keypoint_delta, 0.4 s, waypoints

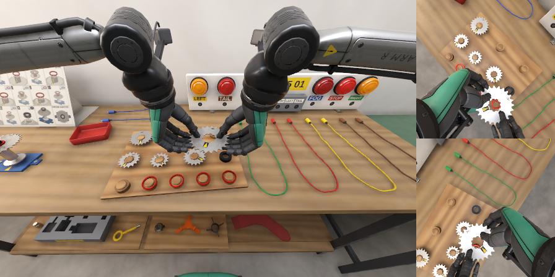R 36 227 263, -68 70 21, 73 67 12, 3, tips 16 43 123, 21 65 125, 4 57 125, -12 56 122, -28 58 109. L -35 227 267, 68 72 13, 73 -65 -22, 4, tips 16 -44 123, 21 -67 125, 4 -58 125, -12 -57 121, -28 -59 109. Base. Head 0 33. Camera 1276, 0 67 75, 100 0 0

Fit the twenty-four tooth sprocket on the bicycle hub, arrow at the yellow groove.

R499499501503504501497498500t500507498i500497499m499496498r500500500l500500500 L498500502496504500503498498t499492497i500503499m500504498r500502499 B496558500
